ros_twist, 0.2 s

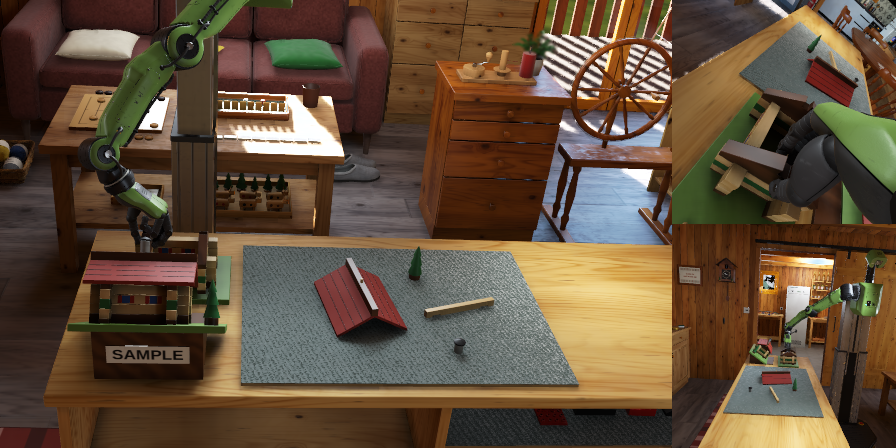R -183 -559 106, -8 -2 -100, 100 -2 -8, 20, tips 15 29 124, 23 64 125, 6 64 125, -10 43 56. Base. Camera 12 -2124 1036, 12 87 -49, 99 -9 8

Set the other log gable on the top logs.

twist: {linear: {x: 0.000, y: 0.000, z: 0.000}, angular: {x: 0.00, y: 0.00, z: 0.00}}
gripper: {position: 0.023}
thumb: {thumb_x: 0.000, thumb_y: 0.000, thumb_z: 0.000}
index: {index_x: 0.003, index_y: -0.005, index_z: 0.000}
middle: {middle_x: 0.000, middle_y: 0.000, middle_z: 0.000}
ring: {ring_x: 0.000, ring_y: -0.005, ring_z: 0.015}
cmd_vel: {linear: {x: 0.000, y: 0.000}, angular: {z: 0.00}}
